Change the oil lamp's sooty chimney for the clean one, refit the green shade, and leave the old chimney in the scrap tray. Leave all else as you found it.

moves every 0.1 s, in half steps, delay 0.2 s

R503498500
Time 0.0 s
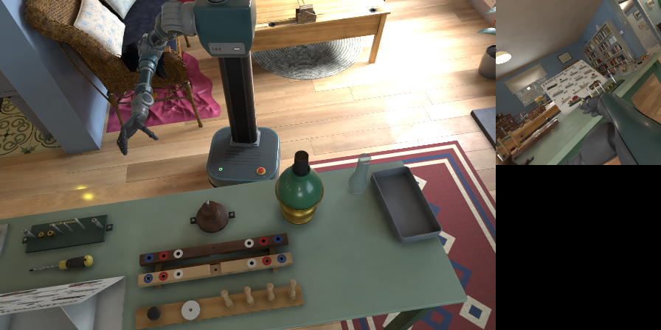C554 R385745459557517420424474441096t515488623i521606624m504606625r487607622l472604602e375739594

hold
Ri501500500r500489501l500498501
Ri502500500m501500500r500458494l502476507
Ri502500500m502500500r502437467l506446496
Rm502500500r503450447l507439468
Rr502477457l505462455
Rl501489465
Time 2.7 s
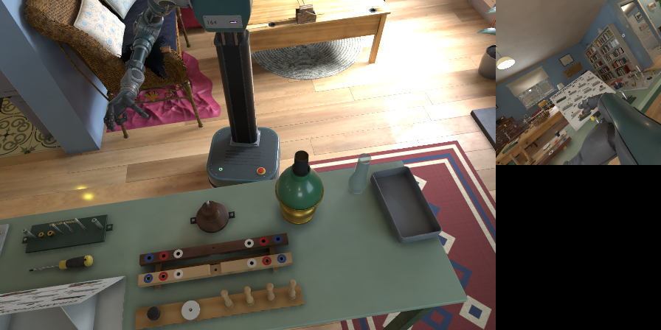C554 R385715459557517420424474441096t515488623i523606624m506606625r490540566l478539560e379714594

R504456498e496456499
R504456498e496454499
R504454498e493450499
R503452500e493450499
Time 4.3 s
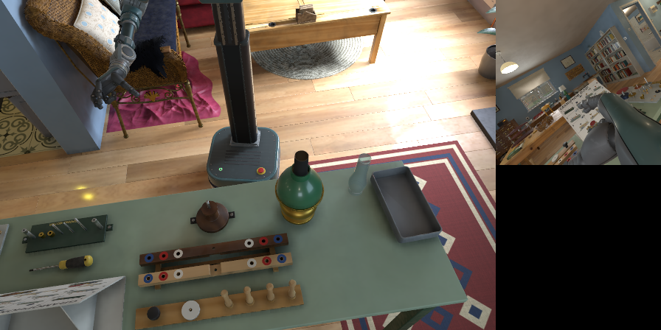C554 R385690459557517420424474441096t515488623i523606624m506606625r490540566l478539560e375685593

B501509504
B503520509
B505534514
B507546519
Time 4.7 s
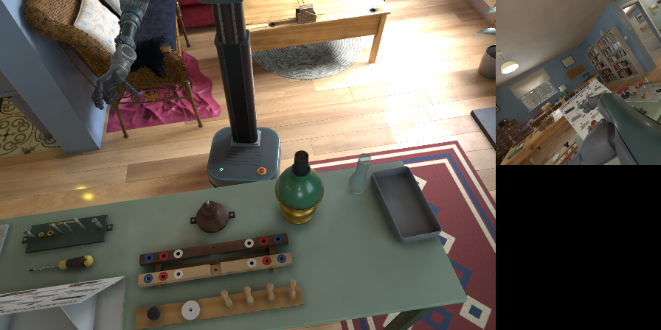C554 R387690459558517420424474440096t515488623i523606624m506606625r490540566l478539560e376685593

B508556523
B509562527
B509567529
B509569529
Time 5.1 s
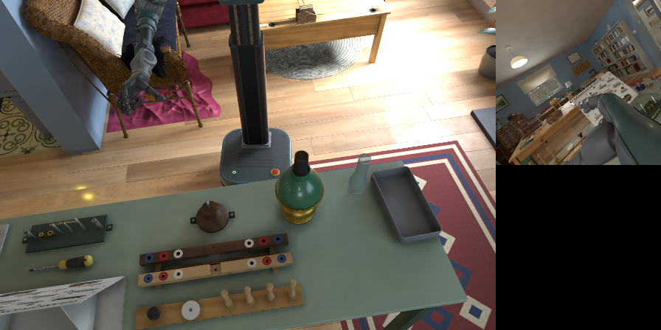C554 R412690450562517423428474436096t515488623i523606624m506606625r490540566l478539560e392685585

B509569529
B509565528
B508560526
B508553520
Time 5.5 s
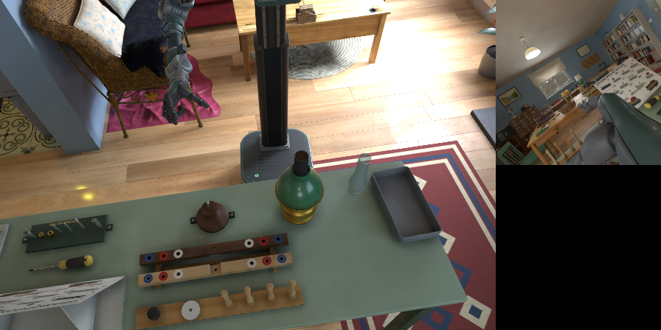C554 R449690439568517429433474430096t515488623i523606624m506606625r490540566l478539560e417685572

B506544518
B505533514
R514492494 B504520509
R504494496500500500500
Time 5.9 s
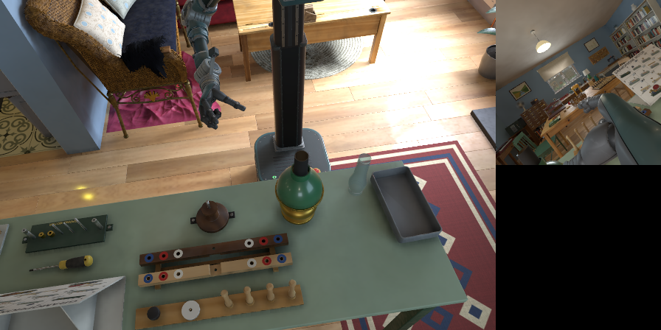C554 R476690435572517433438474426096t515488623i523606624m506606625r490540566l478539560e442688565

hold
R506496500
hold
hold
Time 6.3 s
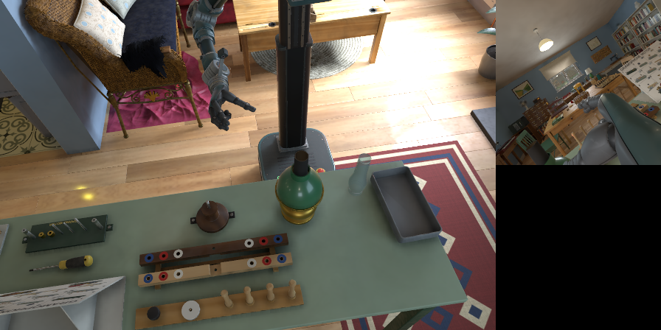C554 R480690433573516434439474426096t515488623i523606624m506606625r490540566l478539560e447688563

hold
hold
R508494497
Re457470485
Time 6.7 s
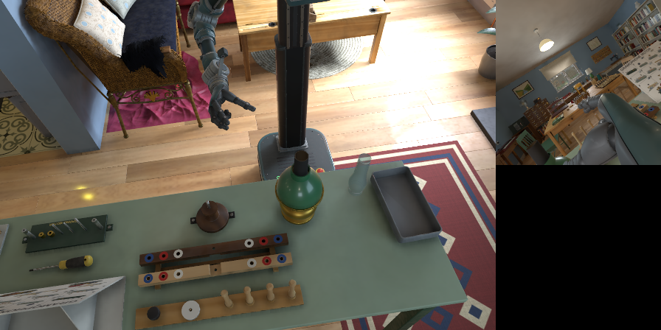C554 R481690433573516434439473426096t515488623i523606624m506606625r490540566l478539560e448689563

Re457470485
Re458470486
hold
R511494497t500501500i500497501m500499500
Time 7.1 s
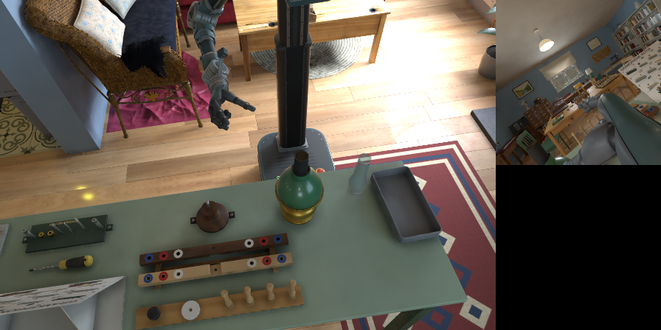C554 R481690433573516434439473426096t515488623i523606624m506606625r490540566l478539560e448689563

R517490491502500504500t500506501i500490501m500493500
R523490486505498507500t500512501i500487501m500488500e548540489
R537488474511494512500t500508501i501495500m500488500
R549484461516490518500t500505500i501497500m500495500
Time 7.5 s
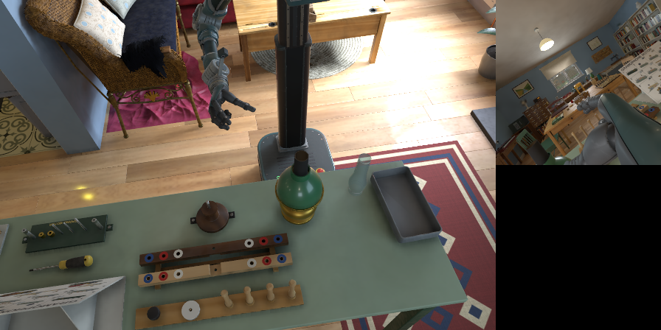C554 R481690433573518434439473425094t515491624i523598626m506602625r490540566l478539560e452691564

R557484449521488524500t500503500m500497500
R561484445523486529500t500508501i500495500m500497500r500500499l501500499
R562484443524484530500t500501500i500501500m500499500
R564484442524486530500t500500499i499500500
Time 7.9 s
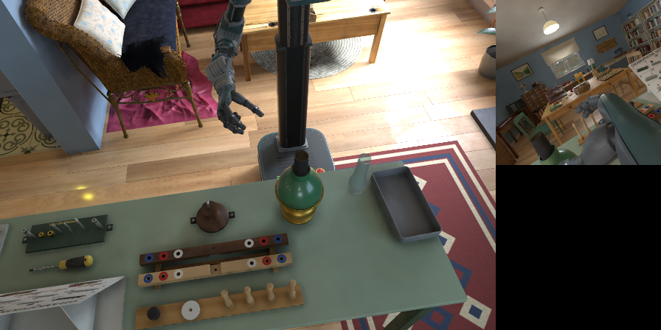C554 R490688425574535442447475419078t515500624i524593626m506593625r490540566l478539560e470705553

R564484442524486530500t500498500i500501500
R565482443523486529500
R565482443524486527500r500500501
R567484444525486528500
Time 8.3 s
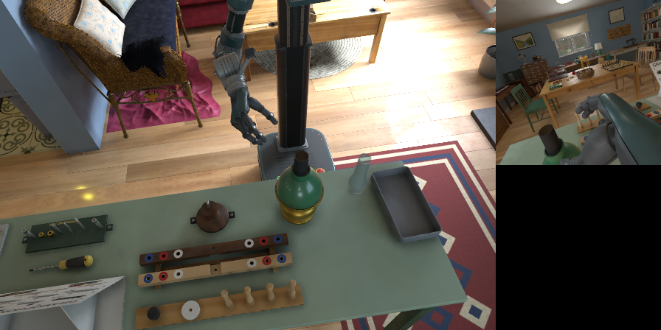C554 R501685413570558457460481410076t515501624i524592626m506592625r490540566l479539559e470708528

R567484444524486530500
R564486444523484529500
R554494452522486526500
R545506462521488524500
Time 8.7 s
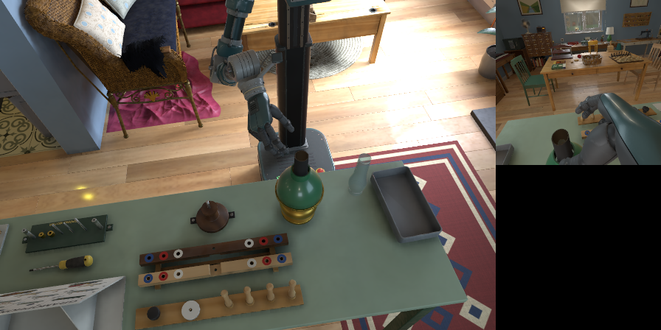C554 R514682401560576475472490404076t515501625i524592626m506592625r490540566l479539559e469702501

R530516479517490520500
R515520492509492514500
R504516501505496507500
hold
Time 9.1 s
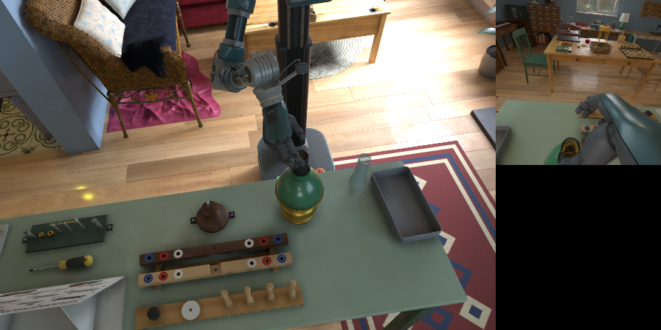C554 R521684395549587491481500402076t515501625i524592626m506592625r490540566l479539559e473693483

hold
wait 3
R507502504
hold
hold
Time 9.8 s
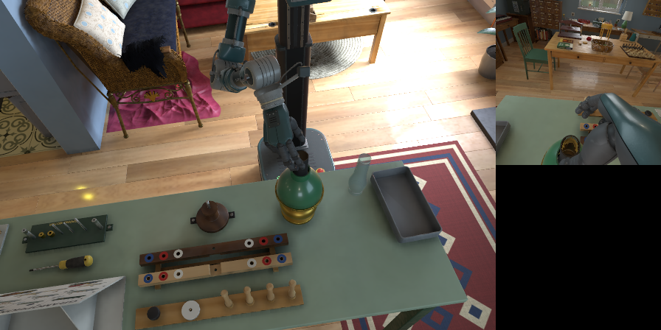C554 R521686395547588492482501402076t515501625i524592626m506592625r490540566l479539559e473692482

hold
R505514507t500501500i500498500m500497500
R506534511t500503500i500496500m500495500
R506564514
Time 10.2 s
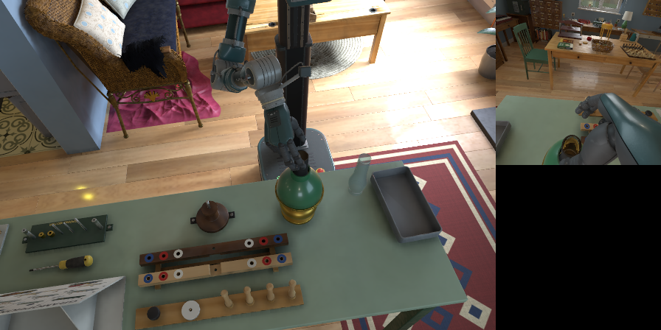C554 R521686395547588492482501402076t515501625i524592626m506592625r490540566l479539559e473692482

R505588515499500501500t500503500i500497500
R503598511t500503500
R503590506i500496500m500497500
R503568503t500503500i500496500m500495500
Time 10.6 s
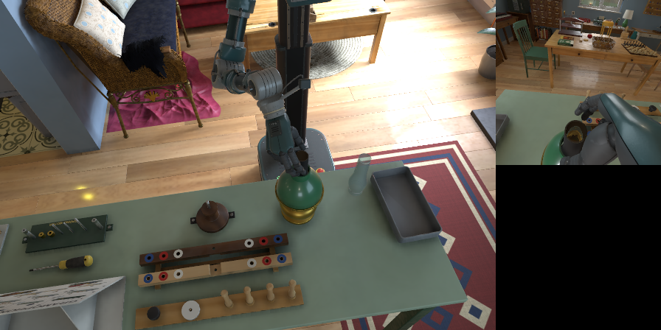C554 R522699397547588492483500402069t515504625i524588626m506588625r490540566l479539559e473697489

R503544503i500496500m500495500
R503522503t500503500i500496500m500495500
Ri500496500m500495500
Rt500503500i500495500m500495500
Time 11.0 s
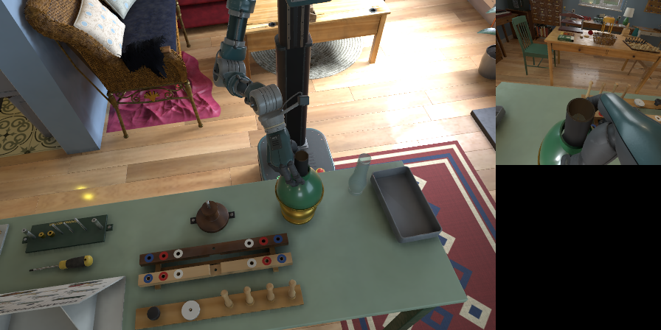C554 R522711397547588492482500402061t515507625i524584626m506583625r490540566l479539559e473701495

Rt500503500i500495500m500498500
Rt500503500i500495500m500501500
Rt500503500i500494500
Rt500504500i500499500
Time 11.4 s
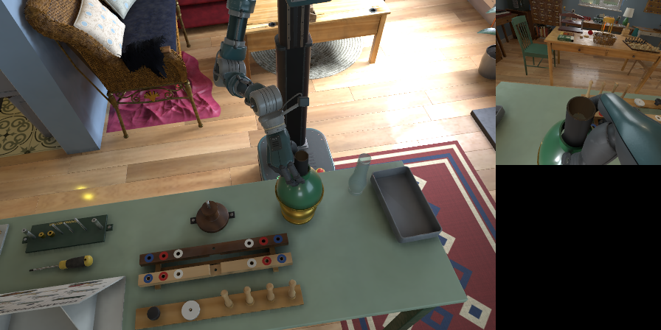C554 R522712397547588492482500402053t515511625i524578626m506579625r490540566l479539559e473701496

Ri500497499m500497499r500500499
Rt501512499i499493499m500493499r500500497l500500498
Rt501520497i499489498m500489498
Rt501521497i499488498m500490498r500500497l501500497
R503500503t501523496i499487498m500488498r500500497
R503498503m500488497r500500497l501501498
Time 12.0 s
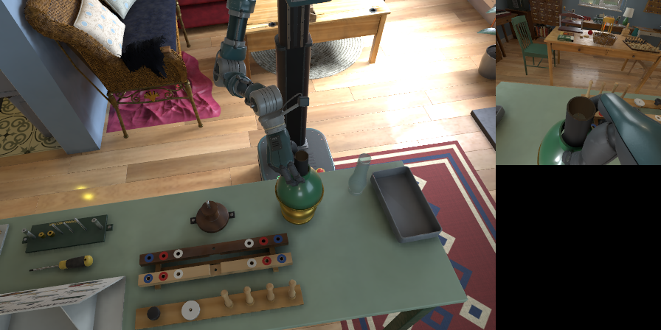C554 R522712397547588492482500402049t515513625i524577625m506578625r490540564l479539558e473701496

R503488503r500500497l500500498
R503476503t502522496r500500497l500500498
R501452501500502500500
R503424503500504500500t503522496r500501497l500501498
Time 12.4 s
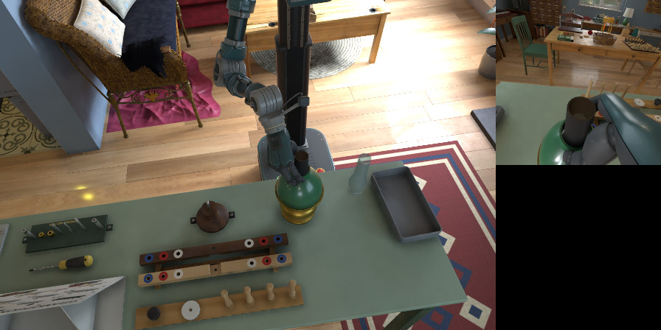C554 R522711397547588492482500402048t514513625i524576626m507577625r490540561l479540555e473701496

R503400503500506500500
R503388503500506500500
R503384503500506500500r500501499l500501499
R504384501500506500500
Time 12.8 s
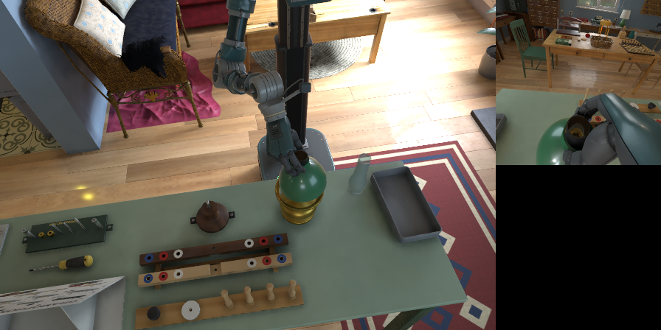C554 R522697397547588490480500402046t515514624i524573625m506577625r490540558l479540553e474698490

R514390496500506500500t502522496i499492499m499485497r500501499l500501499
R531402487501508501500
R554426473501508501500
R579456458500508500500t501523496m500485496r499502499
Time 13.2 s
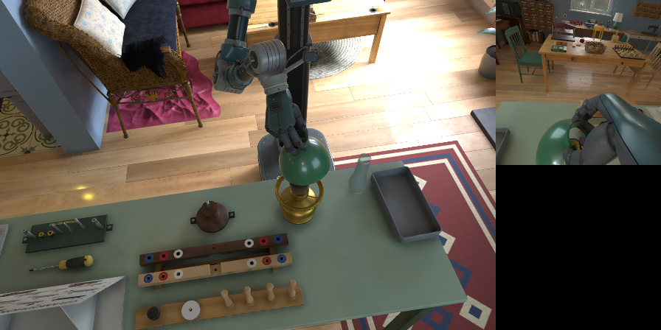C554 R522674397546588488475500403043t516516624i524570625m506577625r490541557l478541552e477690477

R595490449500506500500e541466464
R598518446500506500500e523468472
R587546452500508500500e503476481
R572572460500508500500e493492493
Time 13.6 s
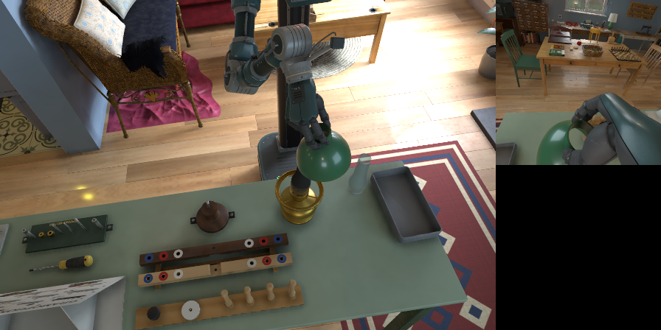C554 R536664389545588486470500405042t516516624i524570625m505576626r490543556l478542551e488680466

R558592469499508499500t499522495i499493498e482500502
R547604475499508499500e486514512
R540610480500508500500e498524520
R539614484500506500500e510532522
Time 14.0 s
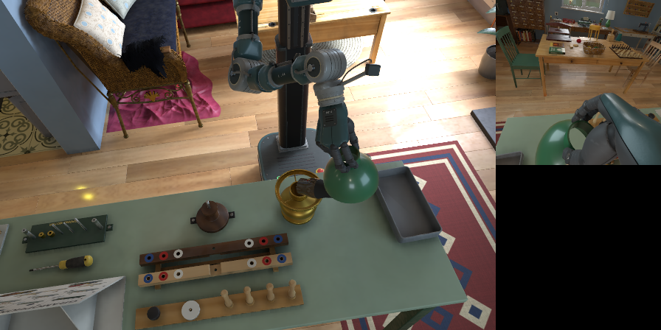C554 R551677379544588484466501406042t516516624i524569625m505576626r490543556l478542551e491677462

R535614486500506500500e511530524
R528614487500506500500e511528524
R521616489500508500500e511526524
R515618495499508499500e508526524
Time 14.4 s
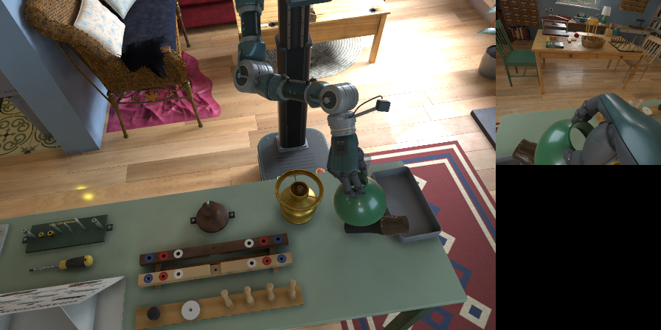C554 R559698375543588482461501408042t515516624i524569625m505576626r490543556l478542551e496681465

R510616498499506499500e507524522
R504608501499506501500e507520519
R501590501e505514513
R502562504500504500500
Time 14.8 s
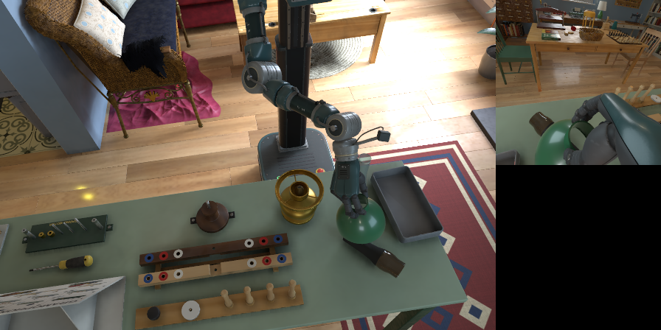C554 R562721373543588480457501410042t515516624i524569625m505576626r490543556l478542551e502685470

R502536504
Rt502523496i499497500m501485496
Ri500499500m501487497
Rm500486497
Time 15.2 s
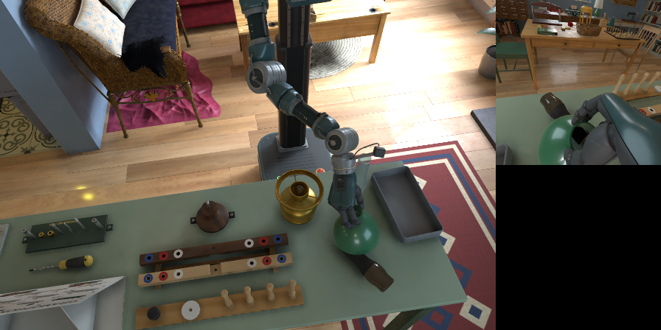C554 R562734373542588478454500411040t514516624i523566624m505576625r490543556l478542551e505687472

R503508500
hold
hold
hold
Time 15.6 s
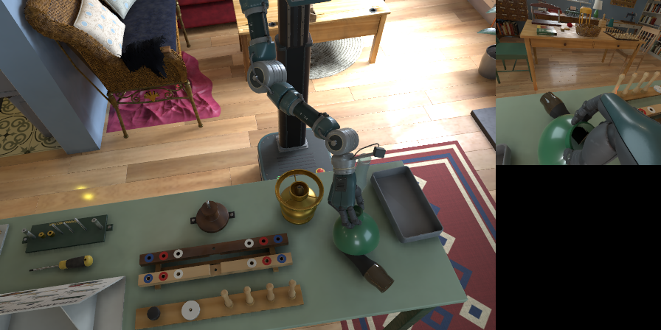C554 R562735373541588478454499411040t515516625i524566625m506575624r490543556l478542551e505687472

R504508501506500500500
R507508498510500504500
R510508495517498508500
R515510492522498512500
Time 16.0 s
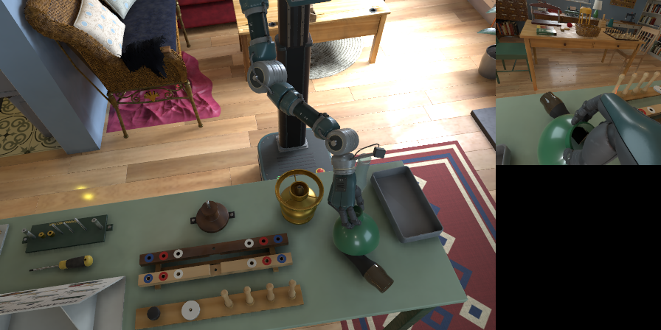C554 R562735373541589478454499411040t515516625i524566625m506576624r490543556l478542551e506687472

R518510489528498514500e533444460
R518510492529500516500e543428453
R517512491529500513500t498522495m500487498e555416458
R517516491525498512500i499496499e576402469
